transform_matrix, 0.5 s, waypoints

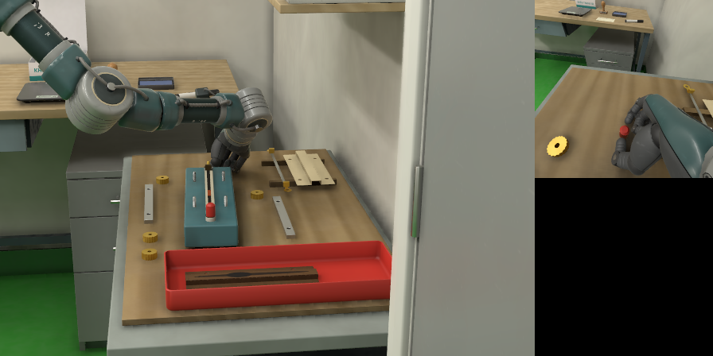R 483 18 10, -49 3 -87, 22 97 -9, 15, tips 17 26 107, 17 68 107, 7 44 74, -10 40 66, -21 39 59. Base. Camera 415 -1785 623, 10 94 -32, 99 -11 0
matrix: -0.846 0.215 -0.488 0.483 0.230 0.973 0.030 0.018 0.481 -0.087 -0.872 0.010; gripper: 0.015; thumb: 0.017 0.026 0.107; index: 0.017 0.068 0.107; middle: 0.007 0.044 0.074; ring: -0.010 0.040 0.066; little: -0.021 0.039 0.059
base: 0.000 0.000 0.000

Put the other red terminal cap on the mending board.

matrix: -0.892 0.058 -0.449 0.482 0.083 0.996 -0.035 -0.025 0.445 -0.069 -0.893 0.071; gripper: 0.012; thumb: 0.017 0.027 0.106; index: 0.017 0.068 0.108; middle: 0.007 0.044 0.075; ring: -0.010 0.040 0.067; little: -0.021 0.039 0.060
base: 0.000 0.000 0.001
